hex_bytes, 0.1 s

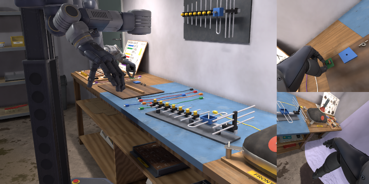R -110 187 842, 0 100 0, 91 0 -42, 96, tips 15 -12 123, 21 106 124, 4 106 125, -13 107 122, -28 104 102. L -68 398 2097, 4 100 2, -88 4 -48, 1, tips 15 -36 124, 15 -61 125, 6 -44 67, -10 -40 58, -21 -40 53. Base. Camera 452, -1 24 97, 100 4 0

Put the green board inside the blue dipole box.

8008008008008008000008008008008008008008008008008008008008008008007FE8017F6800800800FE6800800800800800800800800800800800800800800800800800800
